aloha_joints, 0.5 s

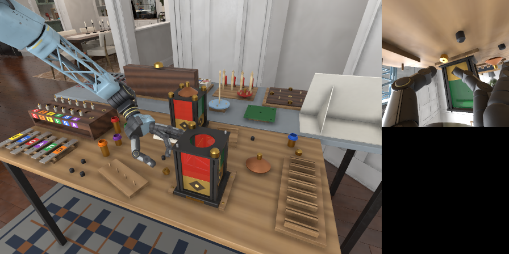R joints -33 56 -33 100 -14 64 61, 618 -79 64, -41 -67 -62, 74 -64 20, 40, tips 0 -33 176, 30 125 157, 0 30 178, -30 125 157. Torso joints 481. Base. Camera 99 -362 541, 81 25 -53, 27 -96 -4
[-0.574, 0.973, -0.577, 1.741, -0.248, 1.121, 1.062, 0.26, 0.000, -0.033, 0.176, 0.030, 0.125, 0.157, 0.000, 0.030, 0.178, -0.030, 0.125, 0.157, 0.481, 0.000, 0.000, 0.000]

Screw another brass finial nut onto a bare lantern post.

[-0.449, 0.740, -0.461, 1.962, -0.294, 0.755, 0.746, 0.19, 0.000, -0.027, 0.175, 0.030, 0.124, 0.159, 0.000, 0.023, 0.176, -0.030, 0.124, 0.159, 0.481, 0.000, 0.000, 0.000]
